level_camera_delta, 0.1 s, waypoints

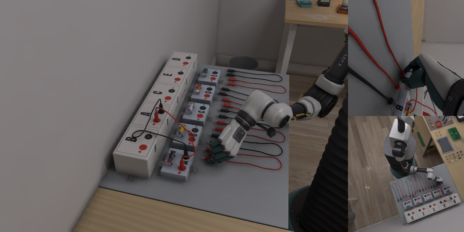R 105 741 711, -70 70 13, -19 -1 -98, 0, tips 15 37 124, 18 59 127, 6 44 65, -10 41 57, -21 41 52. Base. Camera 1576, -1 63 78, 100 2 0

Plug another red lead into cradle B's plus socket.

R490460510473502484500t502508498i499489496m500501497r500500499l500501499 B500501501
